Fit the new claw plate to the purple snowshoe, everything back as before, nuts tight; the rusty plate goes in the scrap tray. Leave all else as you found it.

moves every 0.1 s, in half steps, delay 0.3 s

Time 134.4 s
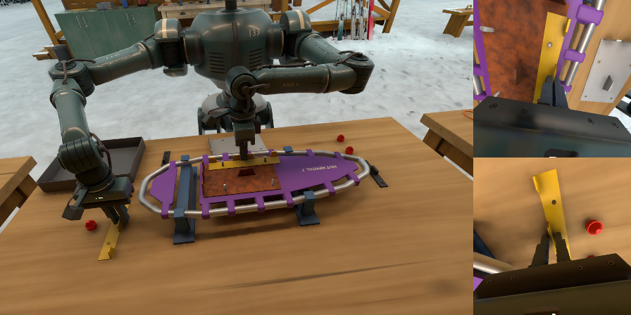C540 R418625337500600500401500490014e384555403 L499607374499600500489500599002e571557398

R500486500 L500484500
R500468500 L500468500
R504444501500496500500 L502450501
R511426504500488500508 L507438504
R535416509500468500500 L531440520
R562414516500450500500 L559454540501500498500
R585426523500442500500e525464481 L582484553e582492532
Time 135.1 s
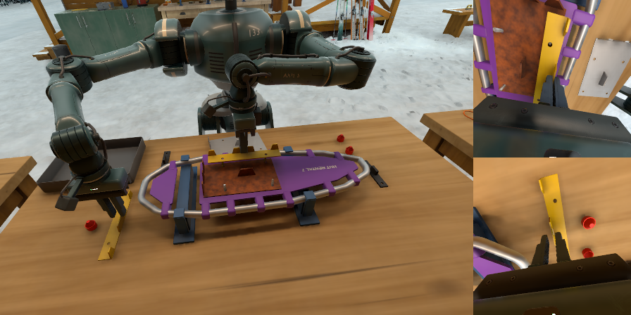C540 R419615338500600500401500487014e384553404 L499598374499600500489500599002e570554398

R598446527500438500500 L593514563e597506546
R606464530501438503500 L596534566
R610474531500440500500 L593546563
R614482532500440500500 L591554563
R614490532500440500500e562488465 L587560561
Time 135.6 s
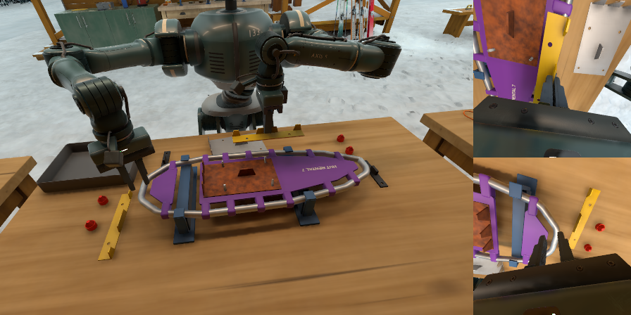C540 R437597342500600500416500445022e389544400 L516592385500600499489501599002e588551405

R616496533500440500500e570488466 L584568558
R614502532501440498500 L576570552
R610510531501442498500 L562566543
R607514528500444500500 L545558531
R593518525500452500500 L527544519
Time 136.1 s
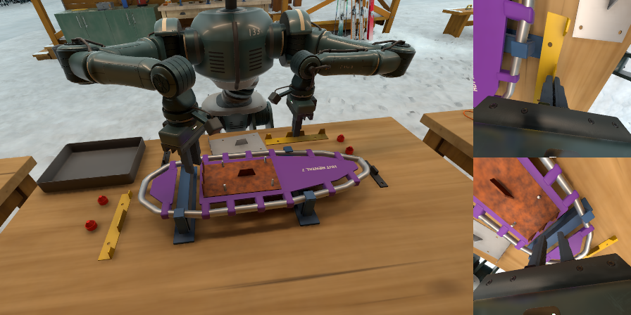C540 R472593352499600500466500406022e405541390 L544610404500600500489500599002e612559426

R572520519501464498500 L512528508
R544520512501482498500 L503514503
R523518507
R510510503498500499500
hold
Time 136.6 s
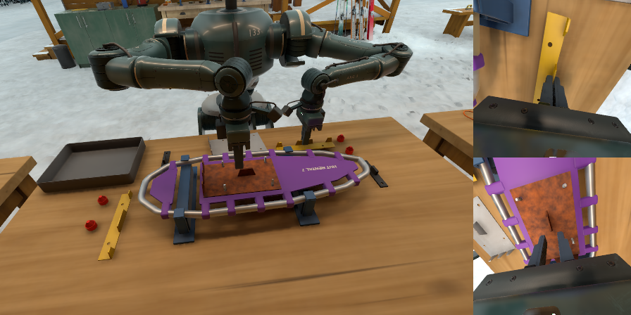C540 R497597358500600500510500401022e425543384 L553622410500600500489500599002e621563441

R500500500500500500500
hold
R500502500 L499500497
R500512500 L499508497499500502500
R501522498 L500514500
R501524498 L500512500
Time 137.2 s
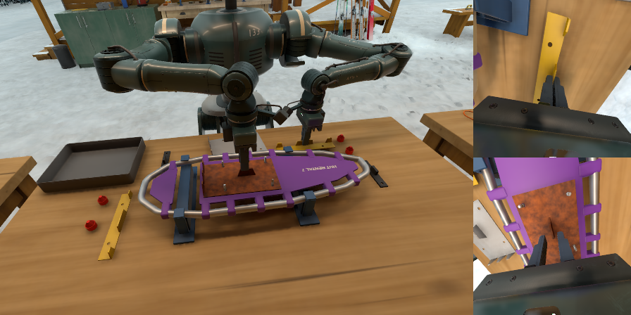C540 R499599359500600500511500401022e428544384 L553622410500600500489500599002e621564441

R500522500 L500508500
R500518500
R500514500
R500510500
R500508500500500500478 L500500500500500500512
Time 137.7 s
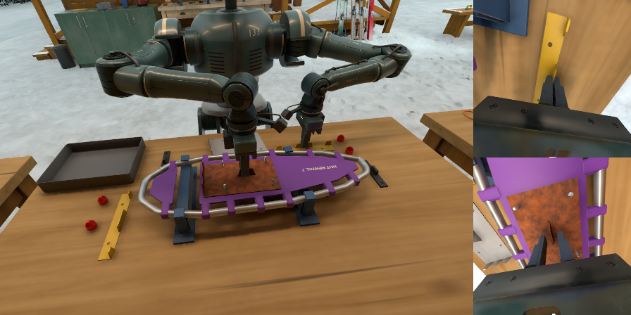C540 R499604359500600500511500401022e428547384 L553625410500600500489500599002e621565442

hold
hold
hold
hold
hold
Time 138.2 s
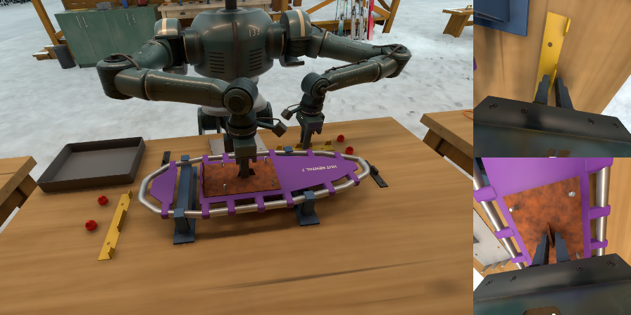C540 R499607358500600500510500401009e428548383 L553625410500600500489500599014e621565442

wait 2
R500484500 L500488500
R500470500 L500472500
R500456500 L499454502
R493448502 L493444502500500500508
R470454509 L465446506501498498500
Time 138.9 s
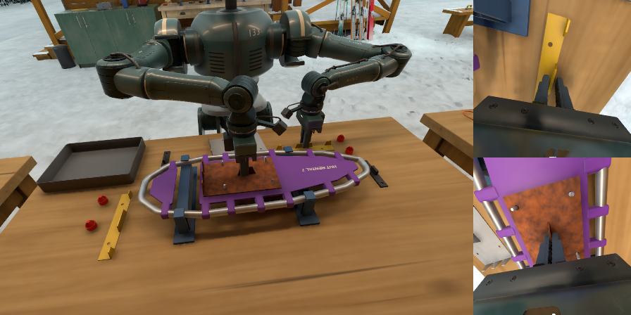C540 R499605358500600500510500401003e428548383 L553624410500600500489500599014e621564442

R440468517 L432456508501496498500e458488420
R411480522 L407470508500494500500
R394490529e395494532 L393484512500494500500
R387498533e394494542 L385496512500492500500
R387504533 L385504512500492500500
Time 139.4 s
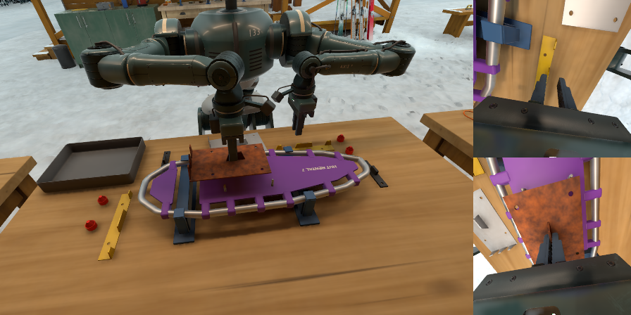C540 R489594361500600500510500401003e421542385 L542609411500600500486500599022e616560432

R387508531 L387510512500492500500
R387508531 L393514512499494502500
R385510532 L408520511499496502500
R387512531 L428524509
R389514532 L454522506501498503500
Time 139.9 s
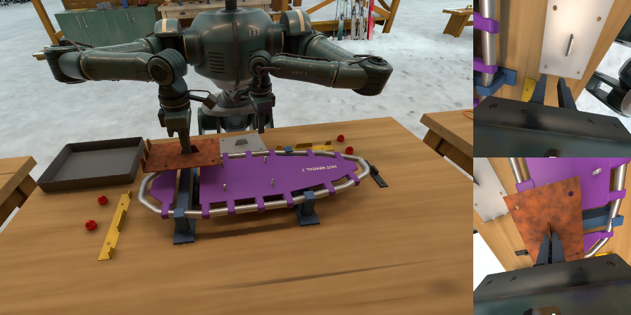C540 R458594370500600500510500401003e392543398 L510610415501600500479500598022e587562405

R387514531 L478518503
R388516529 L491510501
R390518530 L498504499
R389520532
R390520530
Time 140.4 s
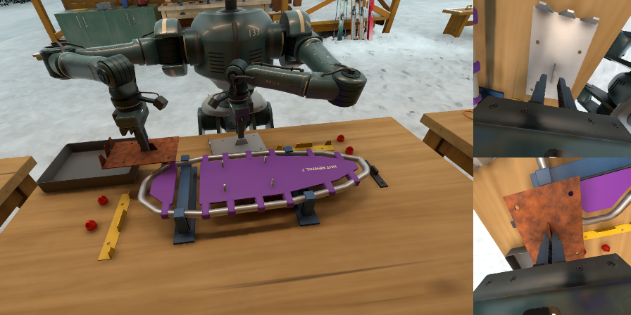C540 R426598379500600500511500401003e369549423 L496615416500600500477500597022e569567399

R390522530
R395524527499500502500
R410524524
R429522519e498510552 Le500498500
R454520513
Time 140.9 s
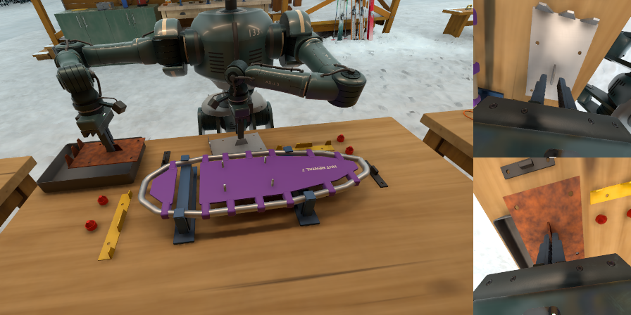C540 R398604387500600500511500401003e360553451 L496615416499600500477500597022e569567399

R475516507
hold
hold
hold
hold
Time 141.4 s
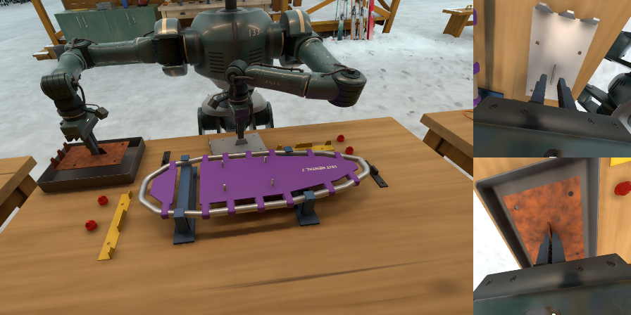C540 R381610392500600500511500401003e359554464 L496615416499600500478500597022e569567399

R500514500 L499514504
R500528500 L496528505500498500500
R500530500 L497530503
R500526500 L499526502
R500524500 L500520500
R500522500 L500516500
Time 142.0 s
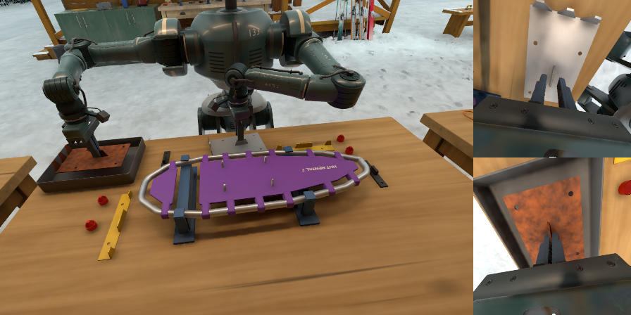C540 R381614392500600500511500401003e359554464 L495619417500600500477500597022e569568399

R500520500 L500512500
R500516500 L500508500
R500512500
R500510500
R500508500
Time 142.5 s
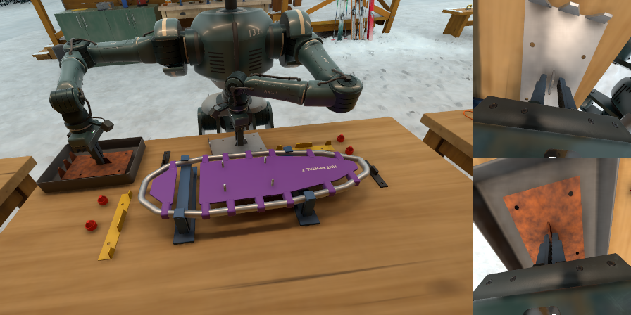C540 R381621392500600500511500401003e359554463 L495624417500600500477500597022e569571400

R500504500 L500500500500500500478
hold
hold
hold
hold
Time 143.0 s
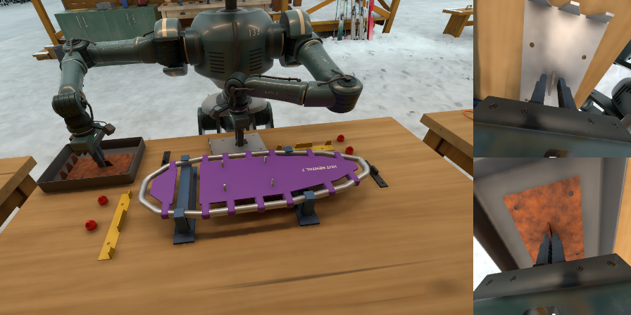C540 R381623392500600500511500401003e359553462 L495624417500600500477500597022e569572400

hold
hold
hold
R500500500
hold
hold
hold
R500498500
hold
hold
hold
R500500500500500500512
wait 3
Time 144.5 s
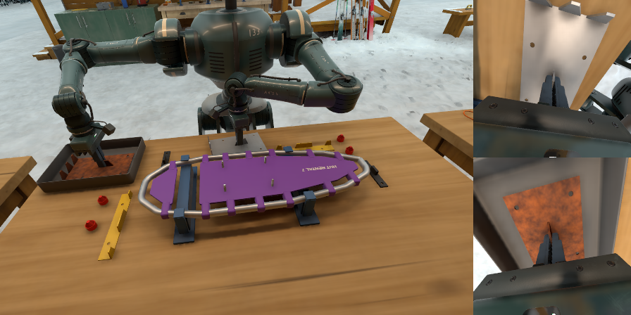C540 R381623392500600500511500401003e359553462 L495625417500600500477500597004e569572400

R500498500 L500496500
R500488500 L500484500
R500474500 L501464498
R503460499 L502438488498502499500
R507448490500508500505 L503418472498504499500
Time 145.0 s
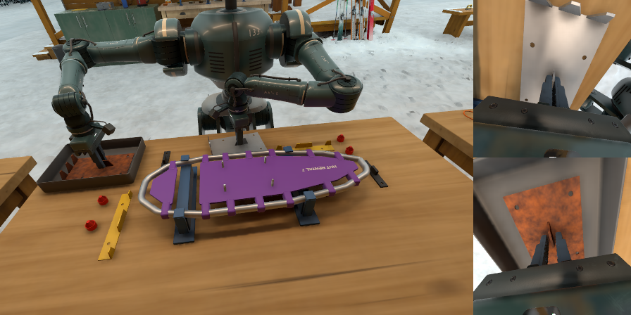C540 R381623392500600500511501401015e359553462 L495624417500600500477500597004e569572400

R524444466500534500500 L502418446500504500500
R541448437500558500500 L505426420500506500500
R555464419501568498500 L506444401500506500500
R562480411501572498500 L506458395500506500500
R563494409500576500500 L506470391500506500500
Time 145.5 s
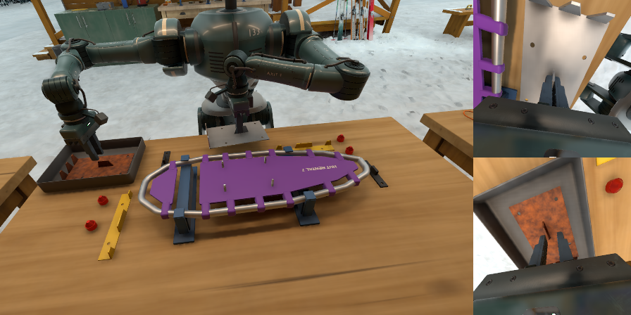C540 R384611389500600500499500400020e359553460 L496607410500600500479500598004e569562398

R563502407500576500500 L504480388499506502500
R563510407500574500500e545490399 L506490391497506501500e496496499
R563516409500574500500 L504498394498506499500e478490495
R560522412500574500500 L504506409498504499500e473488493
R555532419500570500500 L502514429
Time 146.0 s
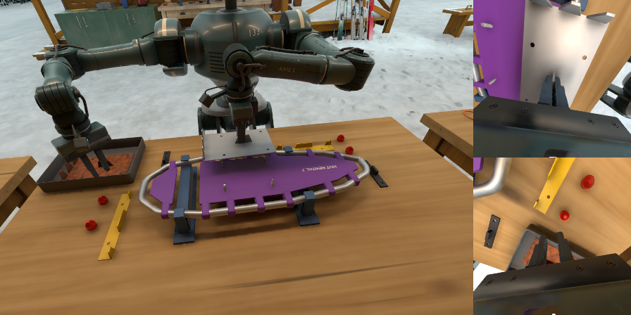C540 R400606364500600500435500424020e365552430 L498596381500600501485499599004e570555397

R544538434498558499500 L501518456498502499500
R532538453498544499500 L501516477
R515532473498524499500
R506522489
R501510496 L500500500
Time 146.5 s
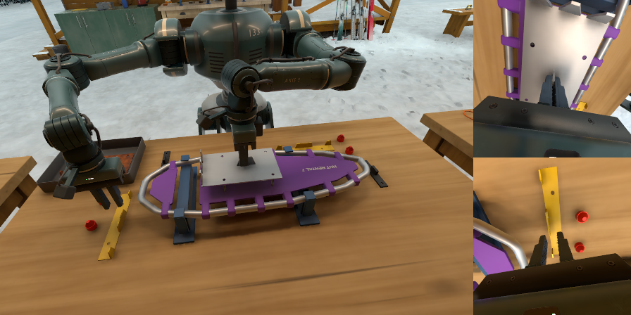C540 R417614340500600501401500483020e380552407 L499599359500600500489500599004e564554396

L500500500
hold
hold
R499502502
R499506502 L500504500
R500510500 L500508500
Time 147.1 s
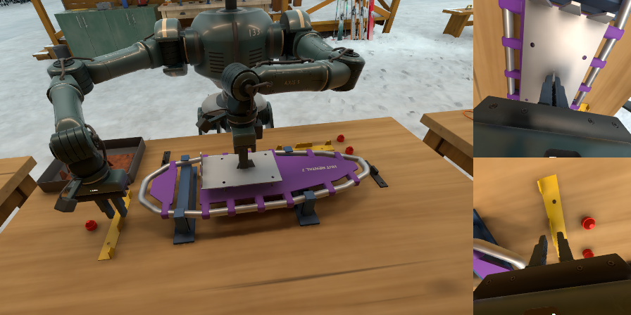C540 R418618337500600500401500489020e384554404 L499600358500600500489500599004e563554396

R500510500 L500510500499498502500
R500510500 L500510500
R500510500 L500510500
R500510500 L500510500
R500510500 L500510500
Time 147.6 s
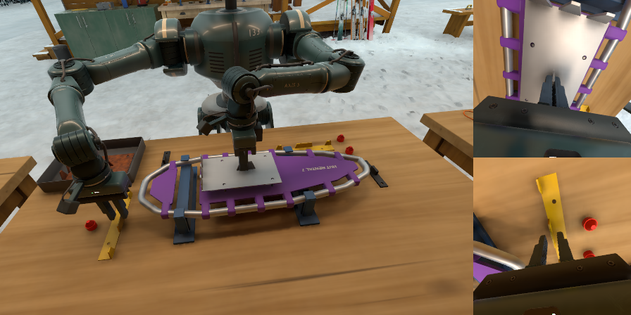C540 R418620337500600500401500489020e384555404 L499602358500600500488500599004e563555396

R500512500 L500510500
R500512500 L500510500
R500510500 L500510500
L500510500
L500508500
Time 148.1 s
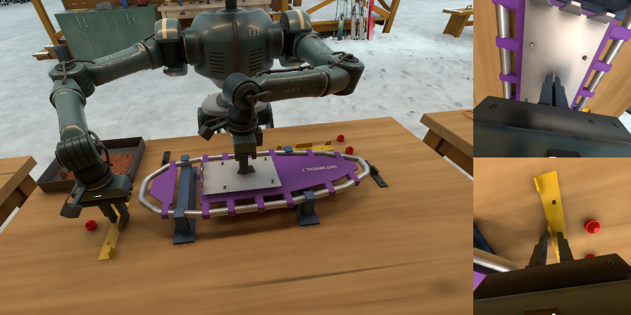C540 R418623337500600500401500489020e384556404 L499605358500600500488500599004e564557396

hold
hold
R500500500502500501480 L500500500500500500512
hold
hold
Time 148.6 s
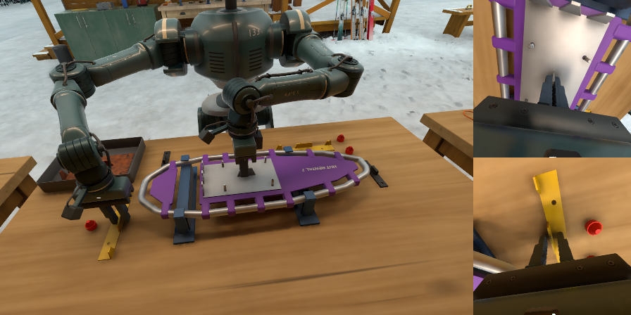C540 R418624337500600500401500489020e384557403 L499607358500600500488500599004e564559396

hold
hold
hold
R500484500 L499488502
R502464501 L499472502
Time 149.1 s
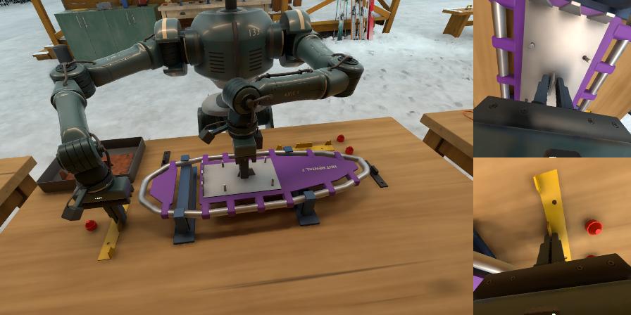C540 R418624337500600501401500489002e384557403 L499607358500600500488500599016e564559396

R514436502 L502456501
R530414503499502502500 L505446504500500500505
R556410503499510502500 L522450522
R578418506500522500500 L545458544e555480511
R594432509500544500500 L567480561e581492522
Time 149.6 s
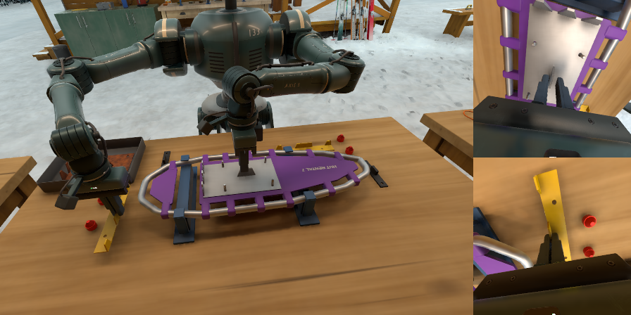C540 R420614338500600500401500490002e384554403 L499600358500600500488500599016e564556396

R603446508500560500500 L577500573500502500500
R609458507503568499500e560476463 L582514579e597488546
R613466509503570499500e565472466 L582524579503500499500
R614476511500570500500 L580530578
R615482509500570500500 L578536577
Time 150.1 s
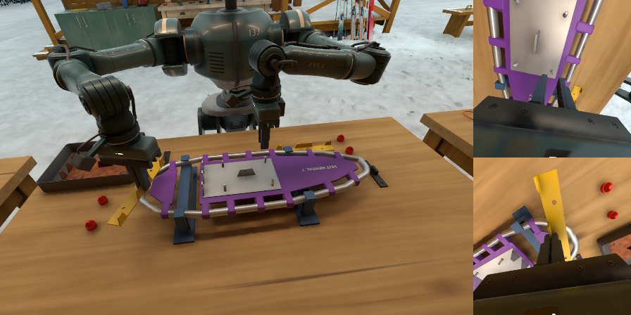C540 R444595339500600500404500527002e393546397 L515593373499600499489501599021e581553401

R617490508501570498500 L577540575
R617498508500570500500 L575546574
R615508509500568500500 L572550571502502501500
R608520509500566500500 L567552567
R588532507501554498500 L553550552
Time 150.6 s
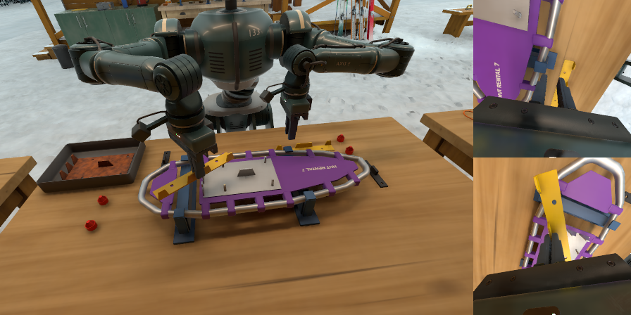C540 R473589341500600500436500577002e414540387 L535601392500600499489501599021e605555418

R564540504501540498500 L538546537
R535536503500524500500 L522536522
R512524502 L510524509
R502514501 L503514503
hold
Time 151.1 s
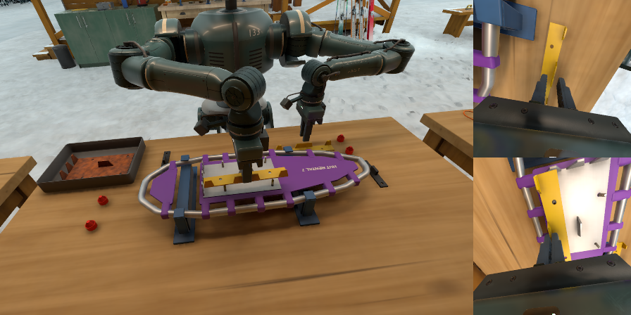C540 R500596343500600501486499599002e437543384 L551615408500600500490500599021e620561439

L500500500
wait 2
R500502500 L500504500
R500508500 L500508500500498500500
R500510500 L500510500
R500510500 L500512500
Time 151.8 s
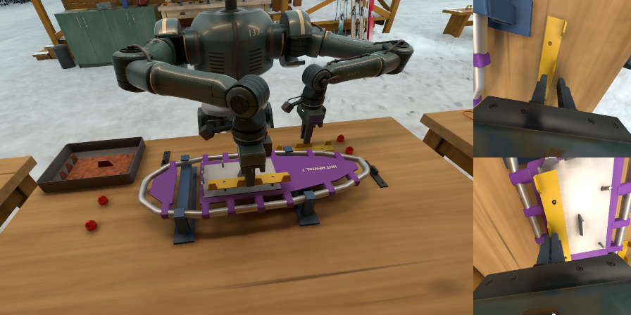C540 R502600343500600500490500599002e438544383 L552619410500600500490500599021e621562441

R499510502 L500512500
R499510502 L500510500
R500510500 L498510499
R500510500 L498510499
R500510500 L500510500
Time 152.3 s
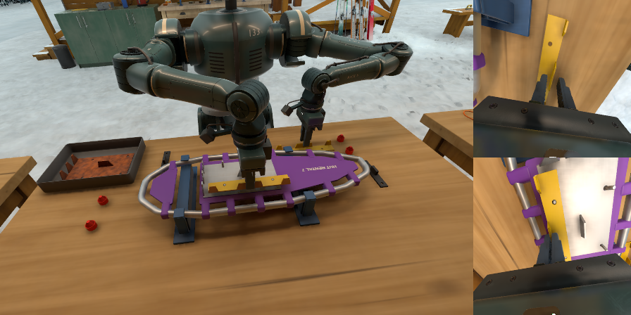C540 R502602343500600500490500599002e438545383 L553622410500600500489500599021e621563441

R500508500 L500510500
R500508500
R500508500
R500506500
L502500501
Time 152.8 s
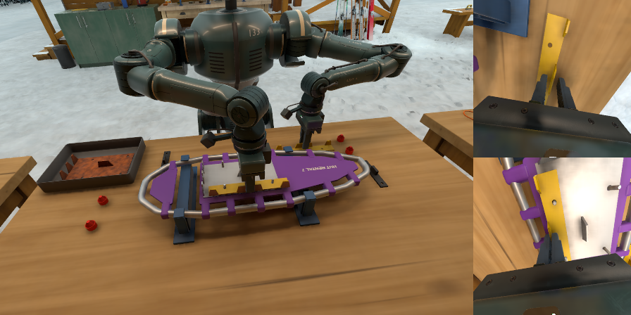C540 R502605343500600500490500599002e438547383 L552624410500600500489500599021e621564441

hold
R500500500501500498512 L500500500500500500480
hold
hold
hold
